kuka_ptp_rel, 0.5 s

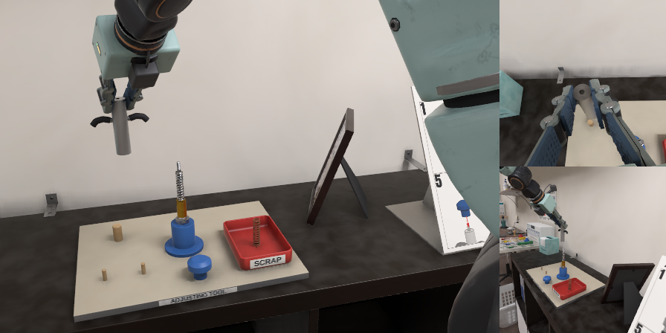R joints -40 24 -26 107 -98 -6 -74, 674 209 276, 74 21 -64, 27 -96 0, 23. Torso joints 321. Camera -97 190 466, 90 -22 -38, -25 -97 -1

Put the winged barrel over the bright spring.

PTP_REL {A1 5.91, A2 -9.32, A3 0.31, A4 8.87, A5 5.12, A6 -2.60, A7 -12.68}
GRIP(13.4)
